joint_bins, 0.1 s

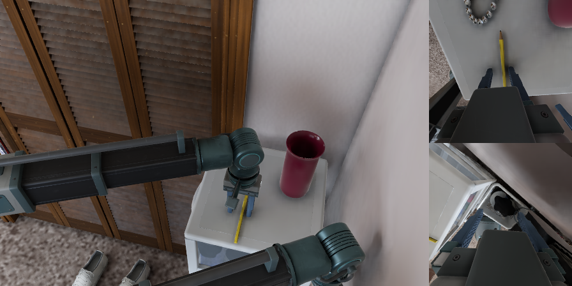R joints 0 153 189 0 -90 0, 794 -170 1098, 0 0 -100, 0 -100 0, 80. L joints -7 118 163 0 -90 65, 728 80 1098, 0 -1 -100, 84 -54 0, 36. Torso joints 848. Camera 506 -371 1929, 21 62 -76, 95 -32 0

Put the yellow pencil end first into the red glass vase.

128 128 128 128 128 128 255 128 129 129 128 128 127 1 128
